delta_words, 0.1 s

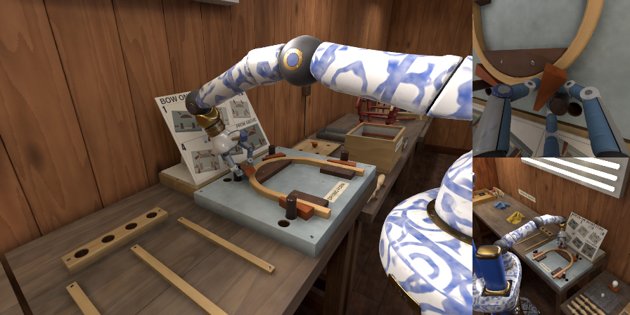R 2 343 749, 47 88 5, -83 46 -32, 22, tips 0 -26 147, 12 9 145, -13 9 145. Base. Camera 414, -2 37 93, 100 6 0

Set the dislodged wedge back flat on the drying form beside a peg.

R right 3 up 13 away 2 cw 1 close 17t500512496i492491495m507493496 B500500500
